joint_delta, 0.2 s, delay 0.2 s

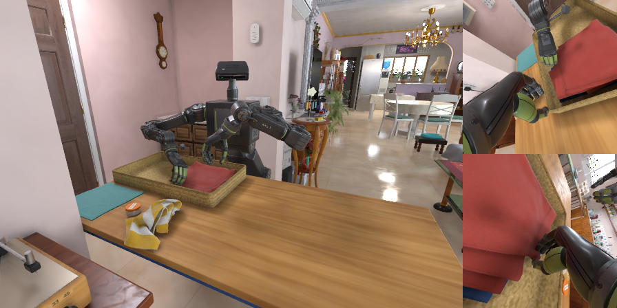R joints 67 45 -77 112 68 -51 -25, 473 -75 841, 37 -4 -93, 10 99 0, 19, tips 15 30 125, 21 63 126, 4 63 125, -13 64 122, -27 65 109. L joints 76 44 -54 94 98 -83 -34, 496 158 989, 8 2 -100, -18 98 1, 28, tips 15 -25 124, 21 -69 125, 4 -68 126, -13 -69 122, -27 -71 109. Torso joints 349. Base. Camera 1241 603 1295, -85 -43 -31, -45 89 -1

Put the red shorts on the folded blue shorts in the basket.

R500489499495492497507484t500508500i500490500m500492500r500492500l500492500 L500500500500500500500499t499501500i500500500m500500500r500501500l500501500 B500500500
